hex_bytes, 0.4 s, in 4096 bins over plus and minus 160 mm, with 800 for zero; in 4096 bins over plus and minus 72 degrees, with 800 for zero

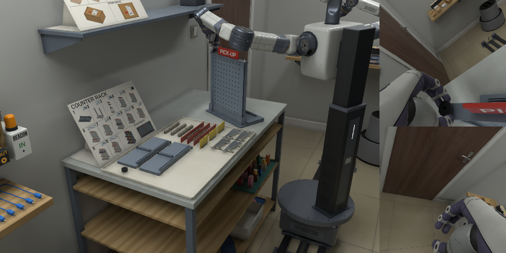R 920 395 2424, -4 100 0, -50 -2 86, 17, tips 15 31 125, 24 63 125, 6 63 126, -10 40 66, -22 39 59. L 125 421 2029, 1 100 1, -48 2 -88, 18, tips 15 -29 124, 24 -63 125, 6 -61 125, -10 -43 56, -22 -42 51. Base. Camera 791, -1 40 92, 100 2 0

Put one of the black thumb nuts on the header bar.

800800800800800800D3A8008008008008008008008008008008008008008008008018108097E97F8793D457F48EF84B81378482780579782C800800800800800800800800800
